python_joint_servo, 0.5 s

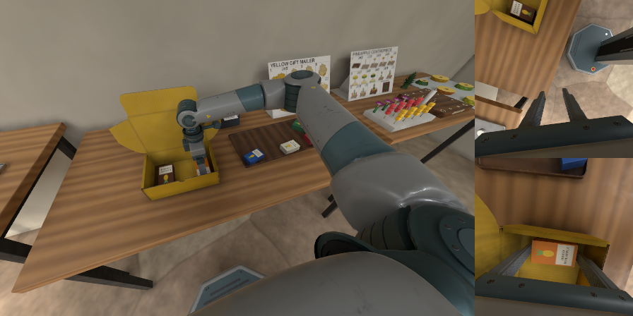R joints 90 24 -99 102 -92 81 -6, 576 -61 26, 0 0 -100, -100 9 0, 115. L joints 129 71 -99 136 119 -100 1, 368 347 260, 0 0 -100, -91 -41 0, 45. Torso joints 608. Base. Head -23 47. Camera 128 -30 552, 62 -27 -74, -39 -92 0
right.servo_j([1.575, 0.414, -1.730, 1.784, -1.602, 1.411, -0.108])
right.gripper.move(0.115)
left.servo_j([2.245, 1.241, -1.722, 2.369, 2.070, -1.751, 0.013])
left.gripper.move(0.045)
torso.move(0.608)
base.move(0.000, 0.000, 0.000)
head.move(-0.405, 0.828)

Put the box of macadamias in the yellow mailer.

right.servo_j([1.673, 0.422, -1.676, 1.796, -1.495, 1.484, -0.112])
left.servo_j([2.246, 1.242, -1.722, 2.369, 2.070, -1.752, 0.013])
